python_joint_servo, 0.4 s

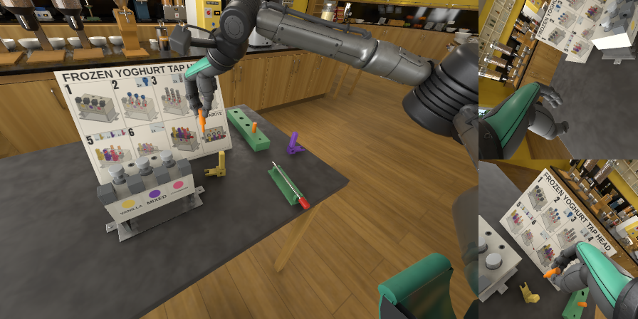R joints 115 46 -91 99 84 -67 32, 572 -112 209, 1 0 -100, 91 42 0, 6, tips 15 36 124, 24 57 125, 6 56 125, -10 43 56, -22 42 51. L joints 70 112 -40 135 93 -63 9, 394 366 217, 10 24 -96, -95 32 -2, 38, tips 15 -20 124, 24 -73 125, 6 -73 126, -10 -40 66, -21 -39 59. Torso joints 219. Base. Head -22 33. Camera 150 -33 426, 68 -31 -66, -36 -93 6
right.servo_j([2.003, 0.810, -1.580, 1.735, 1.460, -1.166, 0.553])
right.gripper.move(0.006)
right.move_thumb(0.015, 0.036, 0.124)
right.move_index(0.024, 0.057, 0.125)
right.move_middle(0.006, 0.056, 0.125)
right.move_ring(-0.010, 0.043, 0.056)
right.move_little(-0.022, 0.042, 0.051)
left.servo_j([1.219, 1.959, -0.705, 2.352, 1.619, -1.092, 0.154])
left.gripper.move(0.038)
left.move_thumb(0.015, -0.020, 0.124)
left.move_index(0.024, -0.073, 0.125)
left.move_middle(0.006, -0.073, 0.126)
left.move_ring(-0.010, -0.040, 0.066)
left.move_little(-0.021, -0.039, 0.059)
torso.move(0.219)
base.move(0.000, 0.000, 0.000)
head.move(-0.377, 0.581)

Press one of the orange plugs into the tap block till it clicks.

right.servo_j([2.072, 0.558, -1.603, 1.742, 1.372, -1.271, 0.945])
right.gripper.move(0.000)
right.move_thumb(0.017, 0.057, 0.116)
right.move_index(0.021, 0.043, 0.120)
right.move_middle(0.005, 0.045, 0.120)
left.servo_j([1.217, 1.959, -0.708, 2.352, 1.617, -1.089, 0.155])
left.move_thumb(0.015, -0.019, 0.124)
left.move_ring(-0.010, -0.041, 0.065)
